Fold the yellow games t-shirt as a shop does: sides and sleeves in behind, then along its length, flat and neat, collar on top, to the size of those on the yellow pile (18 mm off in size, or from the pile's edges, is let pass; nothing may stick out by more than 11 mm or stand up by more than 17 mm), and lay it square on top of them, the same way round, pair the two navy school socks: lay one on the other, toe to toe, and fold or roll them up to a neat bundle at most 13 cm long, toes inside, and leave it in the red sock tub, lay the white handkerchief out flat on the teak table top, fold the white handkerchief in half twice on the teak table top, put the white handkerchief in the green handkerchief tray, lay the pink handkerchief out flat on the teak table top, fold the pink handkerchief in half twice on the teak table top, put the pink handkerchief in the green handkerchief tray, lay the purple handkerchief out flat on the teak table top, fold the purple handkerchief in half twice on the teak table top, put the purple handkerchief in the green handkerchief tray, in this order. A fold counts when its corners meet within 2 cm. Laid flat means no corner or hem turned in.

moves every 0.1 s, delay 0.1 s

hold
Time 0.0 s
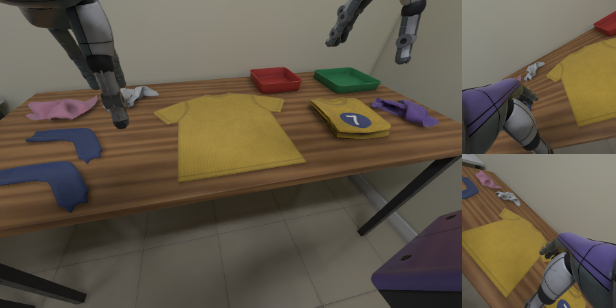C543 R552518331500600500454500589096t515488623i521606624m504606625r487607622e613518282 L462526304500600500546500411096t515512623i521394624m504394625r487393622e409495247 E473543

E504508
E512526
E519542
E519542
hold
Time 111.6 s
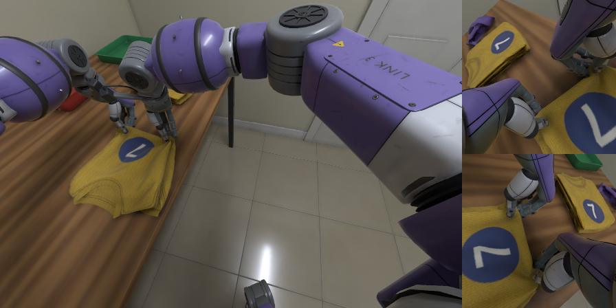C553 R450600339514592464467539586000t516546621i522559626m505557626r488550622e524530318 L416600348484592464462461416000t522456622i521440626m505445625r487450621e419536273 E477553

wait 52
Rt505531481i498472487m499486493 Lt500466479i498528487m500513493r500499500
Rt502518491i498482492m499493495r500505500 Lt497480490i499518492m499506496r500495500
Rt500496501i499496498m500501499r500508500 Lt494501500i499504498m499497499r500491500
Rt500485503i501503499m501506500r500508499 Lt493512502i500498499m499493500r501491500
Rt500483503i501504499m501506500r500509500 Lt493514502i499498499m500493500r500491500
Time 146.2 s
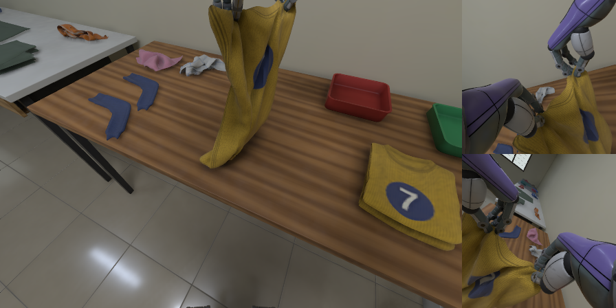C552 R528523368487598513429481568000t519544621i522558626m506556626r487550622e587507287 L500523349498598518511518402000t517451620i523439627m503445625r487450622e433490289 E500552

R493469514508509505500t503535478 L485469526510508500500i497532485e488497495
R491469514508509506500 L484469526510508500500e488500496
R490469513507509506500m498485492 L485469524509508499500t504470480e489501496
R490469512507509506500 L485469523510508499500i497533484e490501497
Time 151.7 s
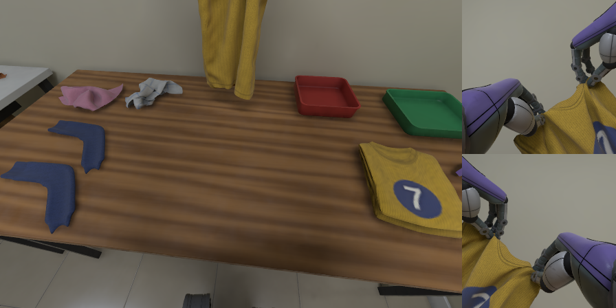C552 R516476383480576561476435573000t519544622i522558627m509555626r487548622e576489284 L482476383519577561477564427000t519450620i523438627m505445626r487451622e423491283 E500552

B522522470
B517517476
B512512484
B507507491
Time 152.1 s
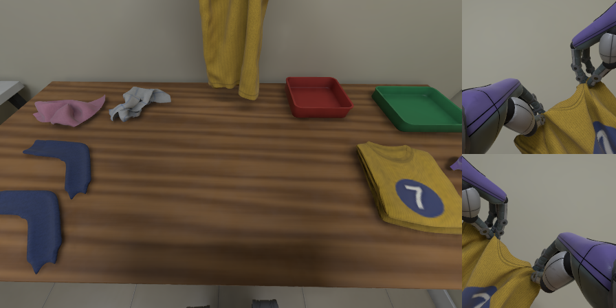C552 R516476383480576561476436573000t519544622i522558627m509555626r487548622e576489284 L482477383519577561477564427000t519450620i523438627m505445626r487451622e423491285 E500552

hold
hold
hold
hold
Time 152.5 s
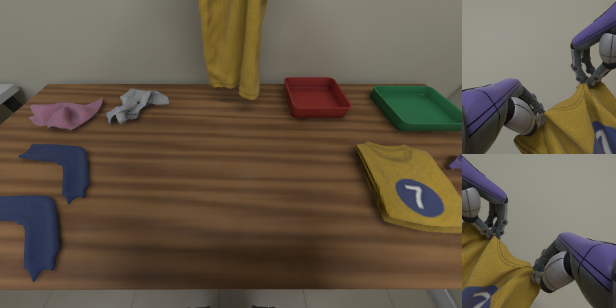C552 R516476383480576561476435573000t519544622i522558627m509555626r487548622e575489285 L482476383519577561477564427000t519450620i523438627m505445626r487451622e422491287 E500552

hold
hold
hold
hold
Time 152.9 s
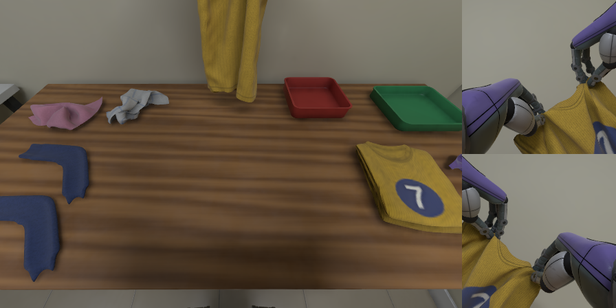C552 R516476383480576561476436573000t519544622i522558627m509555626r487548622e576489285 L482476383519577561477564427000t519450620i523438627m505445626r487451622e423491286 E500552

hold
R500500502 L500500502
R498502510 L498502510
R496505519501500500500 L497505518501500500500
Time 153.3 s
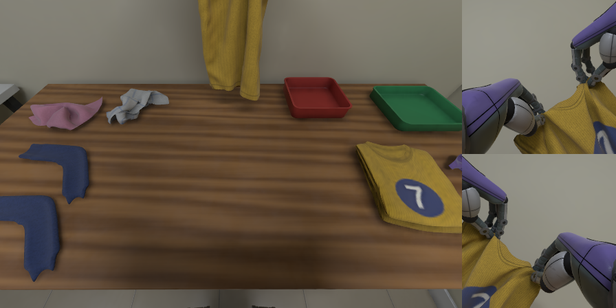C552 R515476383480576561476436573000t519544622i522558627m509555626r487548622e575489285 L482476383519577561477564427000t519450620i523438627m505445626r487451622e423491286 E500552

R495508523501500501500 L496508523
R496509523502500501500 L495508522502500499500
R496509519 L496509518502500499500
R497511514 L497510513
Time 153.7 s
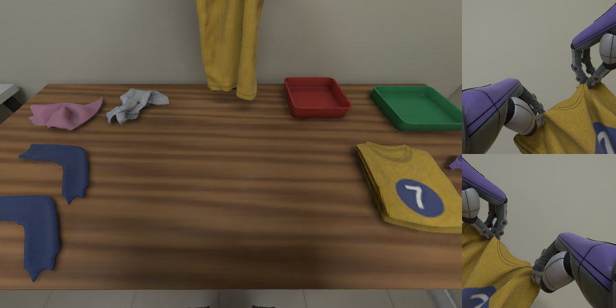C552 R514480393480575562476434572000t519544622i522558627m509555626r487548622e569491289 L480480392520575563477566428000t519450620i523438627m505445626r487451622e427494290 E500552

R498512506 L498513506
R500515499499500500500 L500514499499500501500
R500518491498500500500 L500518491498500501500
R500520485497500499500e519501494 L500520485497500501500e481503494
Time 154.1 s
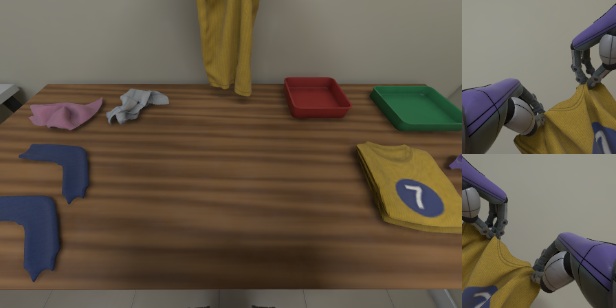C552 R513485394479576562476435572000t519544622i522558627m509555626r487548622e568494291 L480485394520576562477565428000t519450620i523438627m505445626r487451622e427497291 E500552

R500523480496500499500 L500524480496500501500
R500525476495500499500 L500524476495500501500
R500528474495500498500 L500528474495500501500
R500528475495499498500 L501528474495501502500
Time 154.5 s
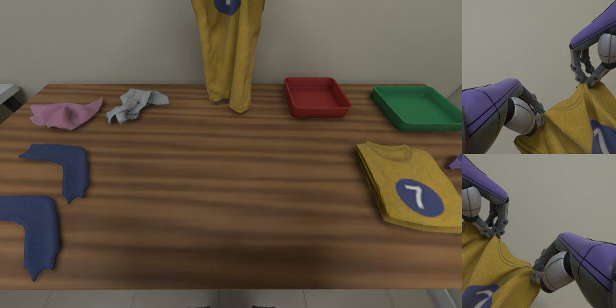C552 R513496385481579558475439575000t519544622i522558627m509555626r487548622e577496288 L480496385518579558476561424000t519450620i523438627m505445626r487451622e418499288 E500552

R500530475494499498500 L501531475494501502500
R500531476492498498500e515503493 L500531477492502503500e486504493
R500533477491498497500 L500532477491502503500e487504493
R500533476492498497500 L501533476491502503500e487506493
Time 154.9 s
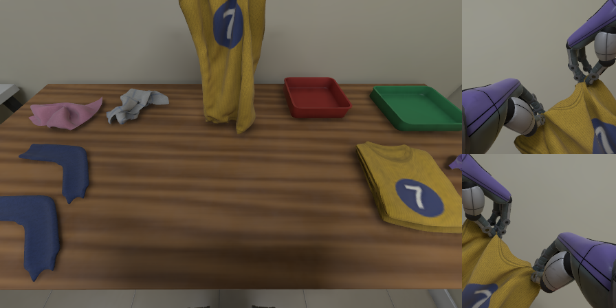C552 R513509374482585550472447580000t519544622i522558627m509555626r487548622e585499285 L480509374516585550473553420000t519450620i523438627m505445626r487451622e410503285 E500552

R500535476492498497500 L501536476491503503500e488507494
R500536476491497497500 L500536476492503503500
R500534476491497497500 L500534476492502503500
R500534477492498497500 L501534477492502503500
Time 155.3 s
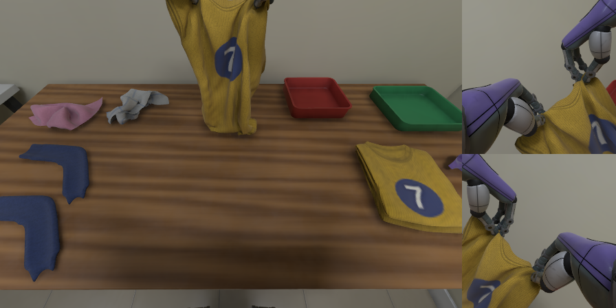C552 R513525364485591539467458585000t519544622i522558627m509554626r487548622e591501283 L480525363514591540468542415000t519450620i523438627m505446626r487451622e404506282 E500552

R500533478492498497500 L501533478492502503500
R500531479493498497500e506505497 L500532479493503502500
R500530479494498497500e506505497 L500530479493502502500
R499529479494498497500e507506497 L500529480494502502500
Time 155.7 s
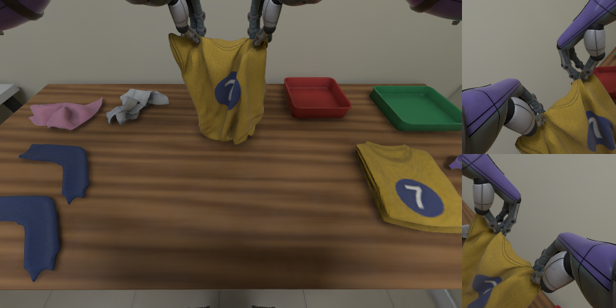C552 R513538354488595529463468587000t519544622i522558627m509554626r487548622e594505282 L480539353512595530464532412000t519450620i523438627m505446626r487451622e400510280 E500552

R500528481494498498500e505508499 L501527481494502503500
R500527482494498498500e504507499 L501527482494502503500
R500525483495498498500e504507499 L501526483495502502500
R500525483495498498500e503505499 L500525483495502502500
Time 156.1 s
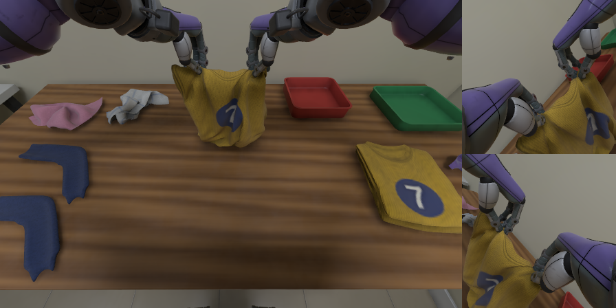C552 R513550345490597521460477588000t519544622i522558627m509554626r487548622e596508281 L480550345509597521461523411000t519450620i523438627m505446626r487451622e398513279 E500552

R499523484495498498500e502505500 L500522484495502502500
R500521486496498498500 L500521485495502502500
R500519487496499498500 L500519487496501502500
R500517488496499498500 L501517489497501501500e500503500
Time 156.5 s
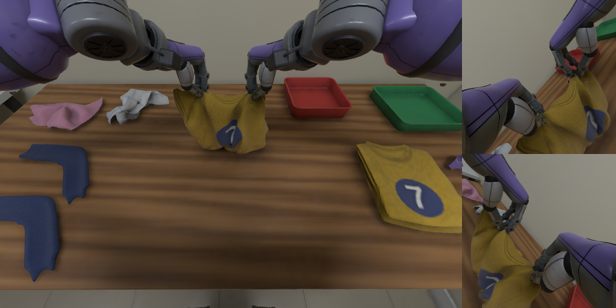C552 R513560339493599515457483589000t519544622i522558627m509554626r487548622e598511281 L480560338507599515458516411000t519450620i523438627m505446626r487451622e397516279 E500552

R499510493t502537477 L500510493498501501500
L500504497
hold
hold
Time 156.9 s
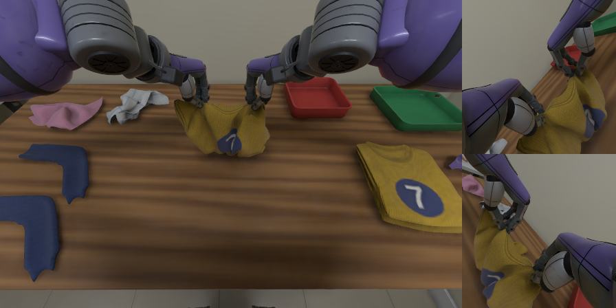C552 R513564336494599513456486589000t519544622i522558627m509554626r487548622e598512281 L480564335506599513457514411000t519450620i523438627m505446626r487451622e397517278 E500552

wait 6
B499500500
B492500500
B478500500
B463500500
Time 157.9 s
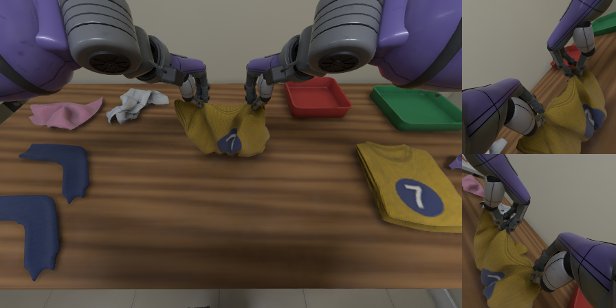C552 R513564336494599512456486589000t519544622i522558627m509554626r487548622e598512280 L480564335506599512457514411000t519450620i523438627m505446626r487451622e397517278 E500552

B450500500
B443500500
L500499499 B441500500
B445500501
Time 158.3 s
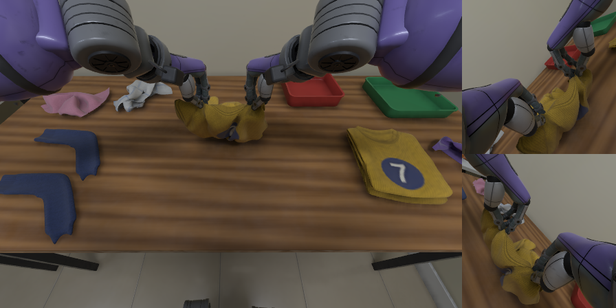C552 R513564336494599512456486589000t519544622i522558627m509554626r487548622e598512281 L480564336506599513457514411000t519450620i523438627m505446626r487451622e397517279 E500552

B453500501
B464500500
B479500500
hold
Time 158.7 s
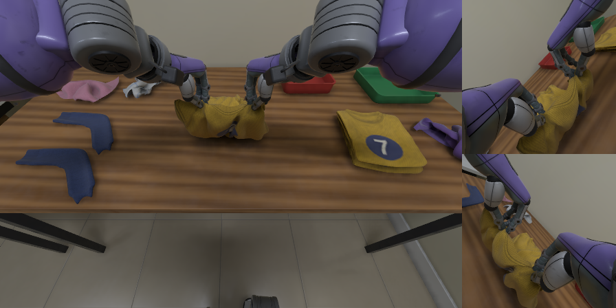C552 R513563336494599513456486589000t519544622i522558627m509554626r487548622e598512282 L480563336506599513457514411000t519450620i523438627m505446626r487451622e397517280 E500552

hold
hold
hold
hold
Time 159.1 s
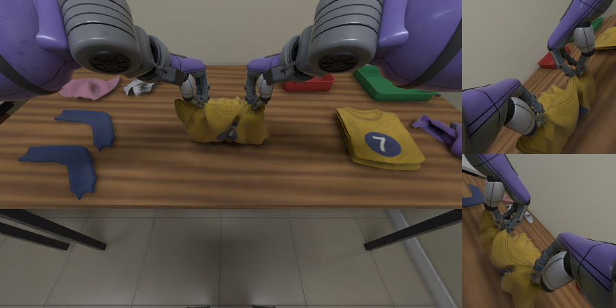C552 R513564336494599512456486589000t519544622i522558627m509554626r487548622e598512281 L480564336506599512457514411000t519450620i523438627m505446626r487451622e397517278 E500552

hold
hold
hold
R500506495499499499500 L500506495499501501500
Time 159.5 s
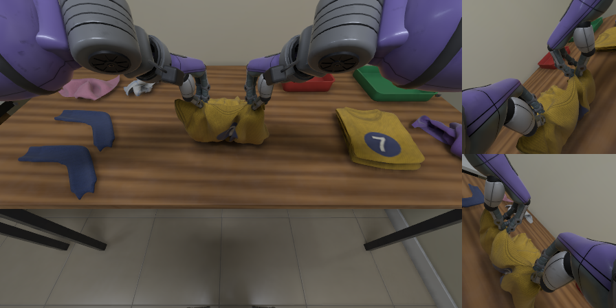C552 R513564336494599512456486589000t519544622i522558627m509554626r487548622e598512281 L480564336506599513457514411000t519450620i523438627m505446626r487451622e397517278 E500552

R501512490498498499500 L501512490498502501500
R501517487497497498500 L501517487497503502500
R501518486496497498500 L501519486496504502500
R501519485496496498500 L501520485495504502500
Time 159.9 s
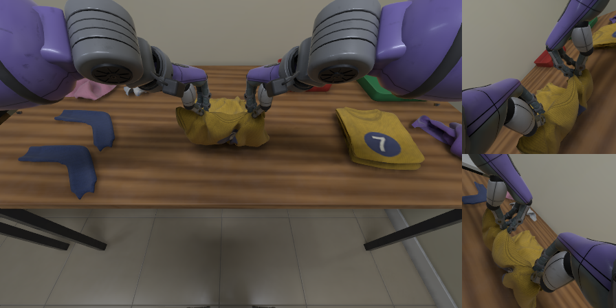C552 R513568332495599510453489588000t519544622i522558627m509554626r487548622e598514281 L480568332504599510455511412000t519450620i523438627m505446626r487451622e396519278 E500552

R501520484496496498500i497469484 L501520484495504502500
R501522483495496497500 L502521483496504502500
R500523483495496497500e499504502 L501522483495504503500e502505502
R500522484495496497500 L501523484495504503500e502503502
